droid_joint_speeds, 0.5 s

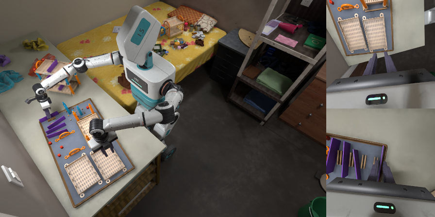R joints 86 34 -103 32 -80 67 4, 665 -441 48, 21 -2 -98, -12 -99 0, 17. L joints 127 29 -125 74 -55 86 -63, 540 220 262, 0 0 -100, -99 13 0, 27. Torso joints 348. Base. Camera 650 701 1218, -44 -41 -80, -70 71 3

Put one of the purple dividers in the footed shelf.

[0.01, 0.00, 0.00, 0.01, 0.00, 0.01, 0.00, 1.00, 0.00, 0.00, 0.00, 0.01, 0.00, -0.01, 0.00, 0.79, 0.000, 0.000, 0.000, 0.000]
